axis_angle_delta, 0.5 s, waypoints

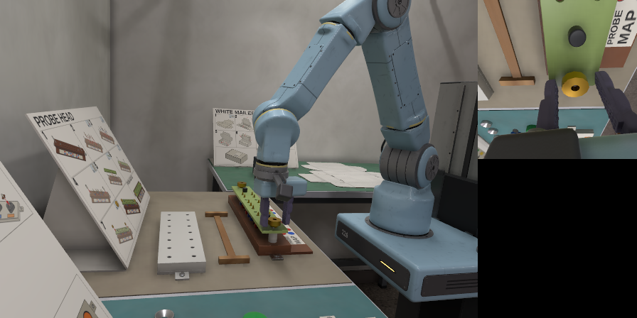R 472 112 71, 0 0 -100, -98 -18 -1, 40. Base. Camera 680 713 306, -22 -96 -17, -97 22 7

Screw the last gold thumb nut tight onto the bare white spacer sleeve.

position: -1.4 1.5 0.0; rotation: 0.00 0.00 1.00 64.3
base: 0.0 0.0 0.0
